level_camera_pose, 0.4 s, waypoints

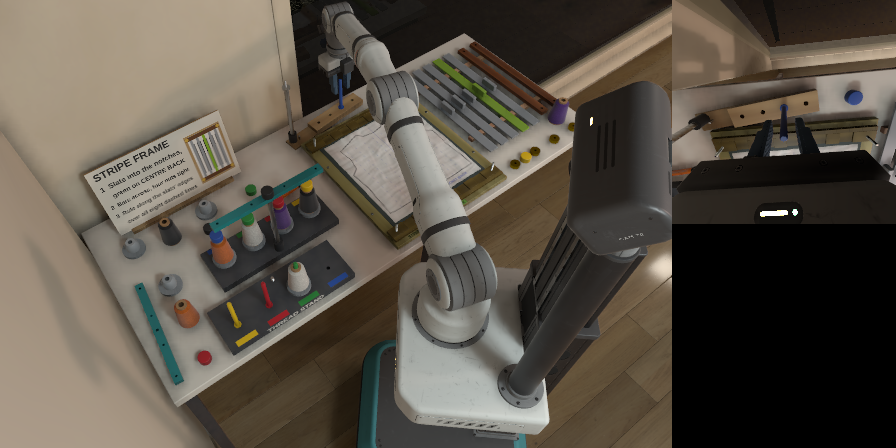R -26 1095 1253, 0 100 0, 82 0 58, 32. Base. Camera 1998, -3 82 57, 100 4 0
R494774563500600500582500558032 B500500500

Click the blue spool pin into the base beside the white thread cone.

R494774563500600499582500558000
